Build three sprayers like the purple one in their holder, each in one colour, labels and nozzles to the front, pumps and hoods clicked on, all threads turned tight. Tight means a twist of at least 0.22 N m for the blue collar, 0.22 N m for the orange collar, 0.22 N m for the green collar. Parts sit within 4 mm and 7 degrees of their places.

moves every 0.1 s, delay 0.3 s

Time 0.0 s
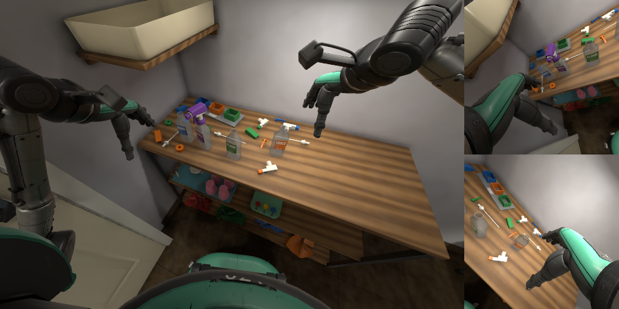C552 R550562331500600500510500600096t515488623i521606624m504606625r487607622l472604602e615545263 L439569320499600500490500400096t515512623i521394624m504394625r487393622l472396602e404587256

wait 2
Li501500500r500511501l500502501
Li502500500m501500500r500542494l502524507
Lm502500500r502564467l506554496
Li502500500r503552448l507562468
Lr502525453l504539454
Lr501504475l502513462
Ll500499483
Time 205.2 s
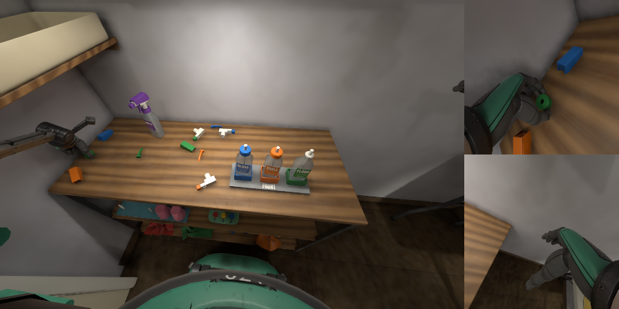C551 R635547328500600500527500596096t515488623i521606624m504606625r487607622l472604602e628529225 L337631359500600500583500444034t515478624i524429626m506428625r490460566l479461559e384546272

Lt500499500m501500500
Lt500490498i499505498m500503498r500500499l500500499
Lt501480495i498509497m500506497r500500497l501500497
Lt502476493i498511496m499509496
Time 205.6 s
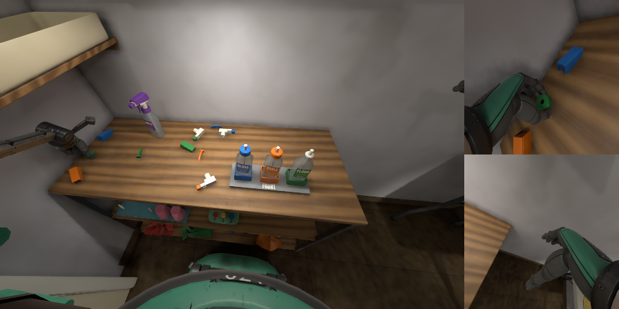C551 R635547328500600500527500596096t515488623i521606624m504606625r487607622l472604602e628529225 L337631359500600500583500444031t515478625i524432626m506432625r490460566l479461559e384546272

Li498511497r500500497
Li498512497m500510497r500500497l501500497
hold
Lr500500497
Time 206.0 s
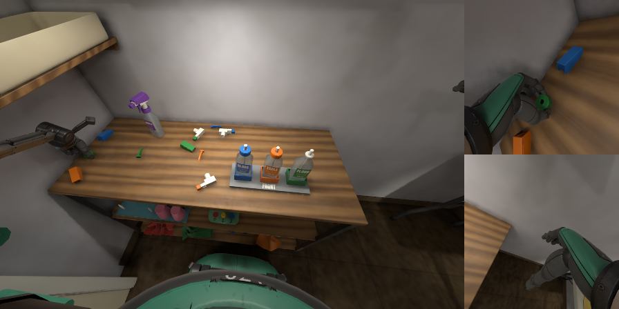C551 R635547328500600500527500596096t515488623i521606624m504606625r487607622l472604602e628529225 L337631358500600500583500444028t515476624i524433625m506432624r490460563l479461557e385546272

Lr500500497l500500498
hold
hold
L499500500r500499498l500499499
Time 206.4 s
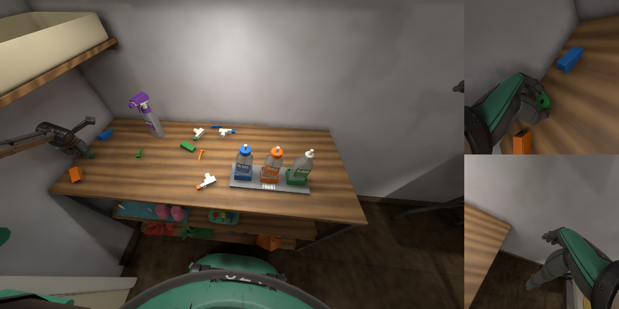C551 R635547328500600500527500596096t515488623i521606624m504606625r487607622l472604602e628529225 L337631359500600500583500444028t515475624i524433625m506432625r490460561l480461555e384546272

hold
hold
Lt503478494r499499499l500499499
hold
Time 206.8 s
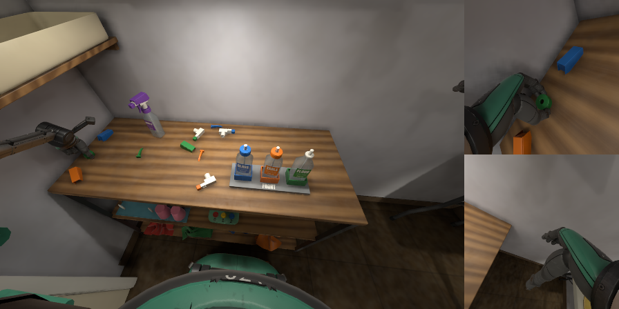C551 R635547328500600500527500596096t515488623i521606624m504606625r487607622l472604602e628529225 L337631359500600500583500444028t515476624i524433625m506432625r490459557l479460552e385546272

L500493499
L500481499i499512497r500499499l500499499e492487493
L504473498500501499500
L512475496500502498500
L526479492501504496500
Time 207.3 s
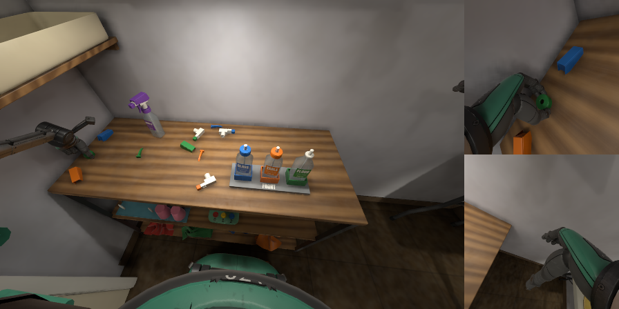C552 R635547328500600500527500596096t515488623i521606624m504606625r487607622l472604602e629529225 L337629358500600500583500444028t515476624i524433625m506432625r490458557l478459551e383544271

L544482487502506494500
L557483483502507493500
L565484482502508493500
L568484482502508493500
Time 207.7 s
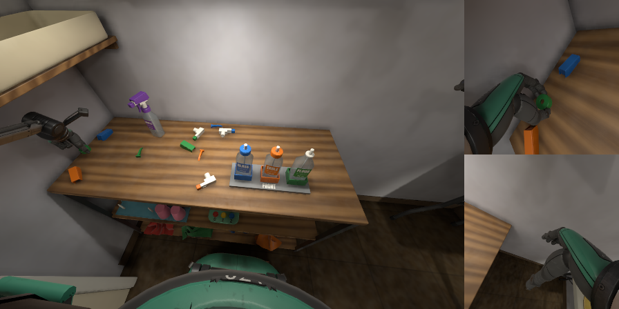C552 R635547328500600500527500596096t515488623i521606624m504606625r487607622l472604602e628529225 L342620357502600501581499442028t515476624i525433626m507432625r490458556l478458551e379538265

L569486482501508493500
L568486483501508494500
L569487483500508494500
L569486484500508494500
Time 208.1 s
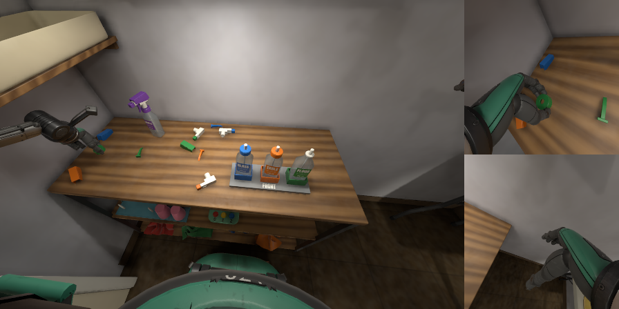C552 R635547328500600500527500596096t515488623i521606624m504606625r487607622l472604602e628529225 L367613350511599504574495433028t515476624i525433626m507432625r490458556l478458551e374534251

L569486484500508494500
L569485485501508494500
L569485485500508495500
L569485486500508495500
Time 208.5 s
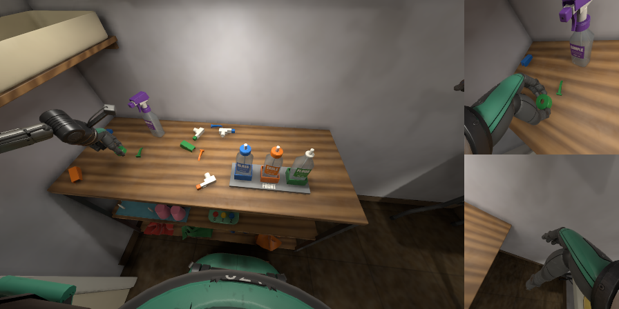C552 R635547328500600500527500596096t515488623i521606624m504606625r487607622l472604602e628529225 L399606343519598504565490425028t515476624i525433626m507432625r490458556l478458551e373532246

L569484487500508496500
L569483489500508497500e508503531
L568482489500508497500e512501536
L568480490500508498500
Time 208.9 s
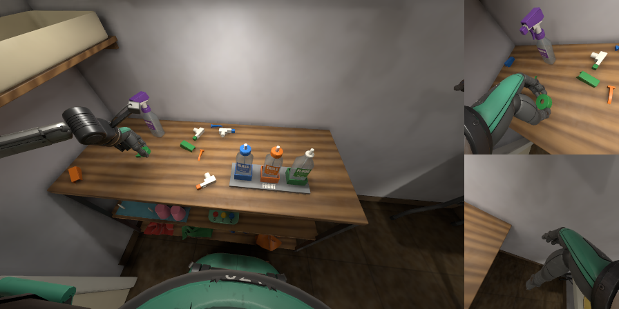C552 R635547328500600500527500596096t515488623i521606624m504606625r487607622l472604602e628529225 L427600337526597503556487418028t515476624i525433626m507432625r490458556l478458551e374533252

L568481490499508499500
L568479492499508500500
L568479492500508500500e537497552
L569478493500508501500e544494552
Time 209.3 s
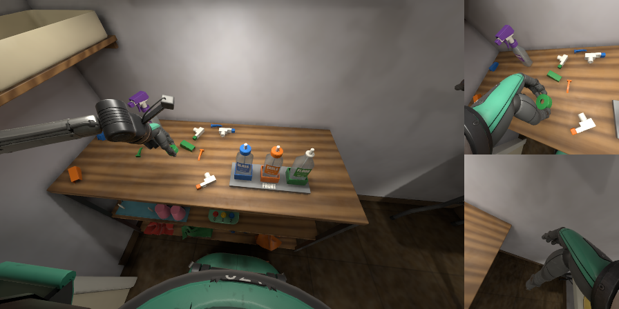C552 R635547328500600500527500596096t515488623i521606624m504606625r487607622l472604602e628529225 L455592332529596500546486412028t515476624i525433626m507432625r490458556l478458551e381534269

L569478494500507502500e553492551
L569478494500507503500e558492546
L569478495501507503500e565490540
L570477496501507504500e569487533
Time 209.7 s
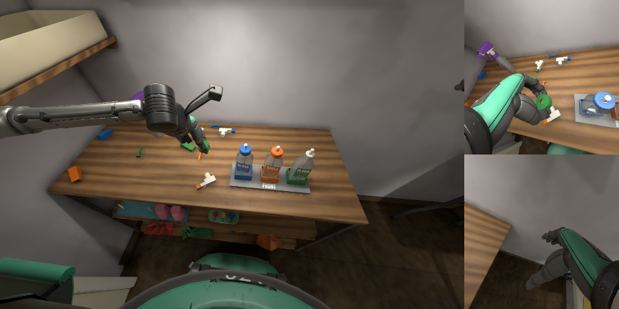C552 R635547328500600500527500596096t515488623i521606624m504606625r487607622l472604602e629529225 L483584329527596496536486408028t515476624i525433626m507432625r490458556l478458551e399532291

L570479496501506505500e574485525
L571480496502506506500
L571483496503506507500
L572489496503506508500
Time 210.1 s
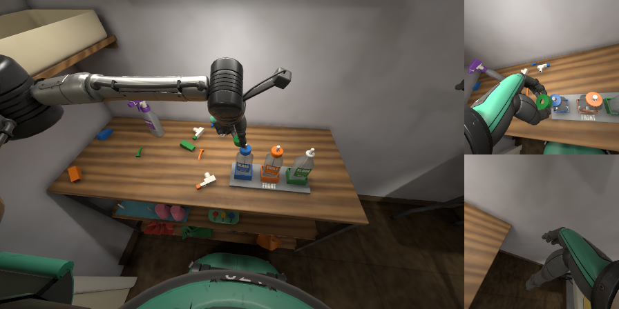C552 R635547328500600500527500596096t515488623i521606624m504606625r487607622l472604602e628528225 L511574327521598495528489405028t515476624i525433626m507432625r490458556l478458551e426526305

L572494497503506508500e582488490
L563502497504505508500
L546509497504504506500
L529517498503503504500
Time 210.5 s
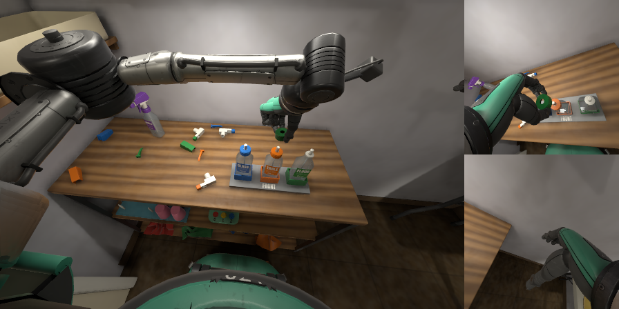C552 R635547328500600500527500596096t515488623i521606624m504606625r487607622l472604602e628529225 L536569326511599496523493403028t515476624i525433626m507432625r490458556l478458551e451524307

L517523500502503502500
L509520500502503501500
L504511500
L501502500500500500500
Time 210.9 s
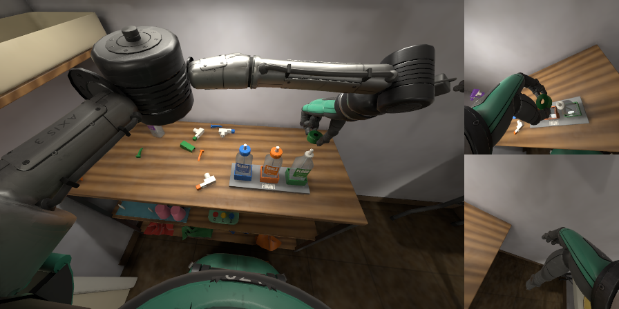C551 R635547328500600500527500596096t515488623i521606624m504606625r487607622l472604602e628529225 L557574325500600499517499401028t515476624i525433626m507432625r490458556l478458551e476524300

hold
hold
L499507500
L499515500t504478494m499510497r500499500
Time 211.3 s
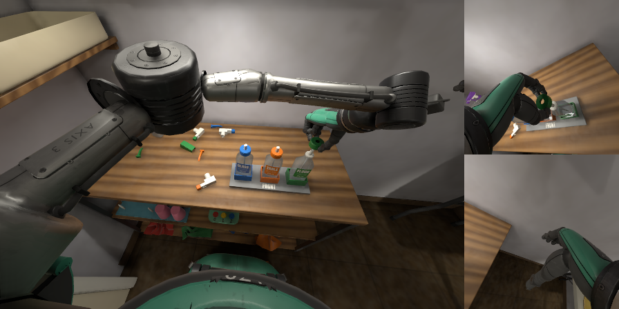C552 R635547328500600500527500596096t515488623i521606624m504606625r487607622l472604602e628529225 L559578325500600500515500401028t515476624i525433626m507432625r490458556l478458551e477525300

L500519500e500518501
L500518499
L500514499
L500510500501501500500
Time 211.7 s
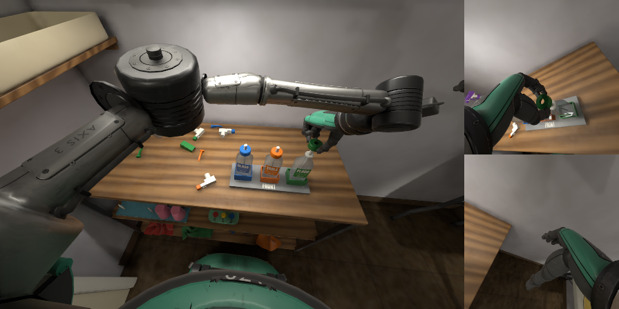C552 R635547328500600500527500596096t515488623i521606624m504606625r487607622l472604602e628529225 L559582325500600500515500401028t516476624i525433626m506432625r490457556l478458551e477529300

L500507500501507500500t501478493e493509503
L500506499500514500500e488513505
L499505500500518500500
L499504500500520500500
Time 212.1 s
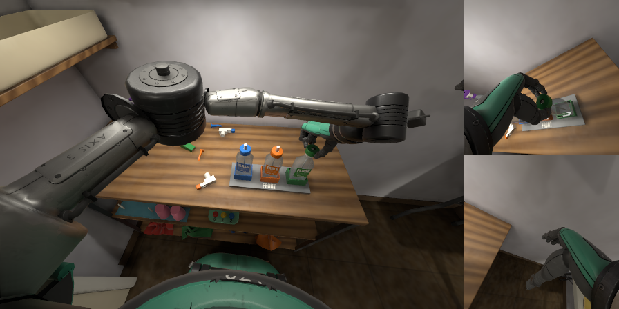C552 R635547328500600500527500596096t515488623i521606624m504606625r487607622l472604602e628529225 L559587325500600500514501401028t518476624i525433626m506433625r490457556l478458551e476533300

L499504500500526500500e475508509
L500503500499533500500t500478494e470513509
L500504500499541500500
L500500501500543499500
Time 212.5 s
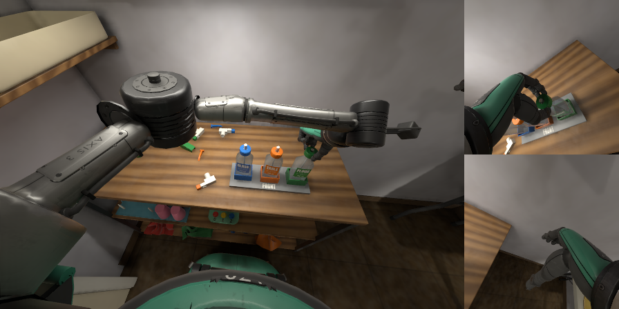C552 R635547328500600500526500596096t515488623i521606624m504606625r487607622l472604602e628529225 L559589325499600501488501401028t517475624i525433626m506433625r490457556l478458551e469536303

L499500499500530499500
hold
hold
hold
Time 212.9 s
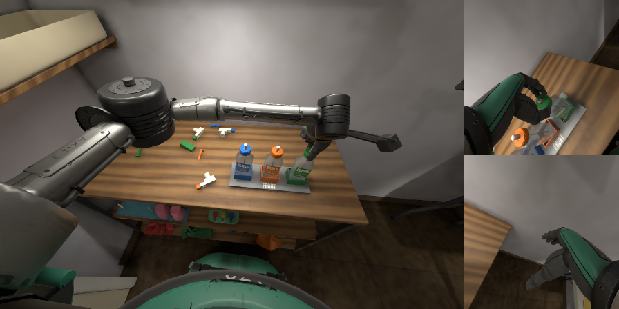C552 R635547328500600500527500596096t515488623i521606624m504606625r487607622l472604602e628529225 L559589325500600501438501422028t517476624i525433626m506433625r490457556l478458551e457539306

hold
hold
hold
L500499499
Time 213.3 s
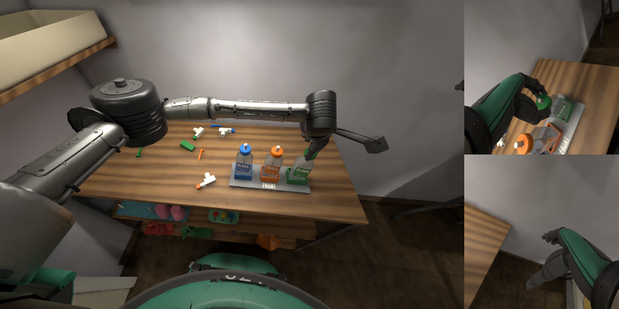C552 R635547328500600500527500596096t515488623i521606624m504606625r487607622l472604602e628529225 L559589325500600501434501425028t516475624i525433626m506432625r490457556l478458551e457539306

hold
Lt499478493
hold
L499499499500502500500
L499499500500507500500
L499499500500515500500
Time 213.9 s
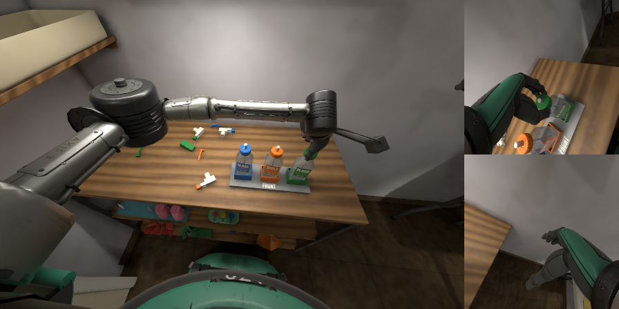C552 R635547328500600500527500596096t515488623i521606624m504606625r487607622l472604602e628529225 L559589325500600501434501425028t516475624i525433626m506432625r490457556l478458551e457539306

L499500500499530500500e487499502
L499500499499544500500e488497502
L499500500500549500500
L500499501500548499500
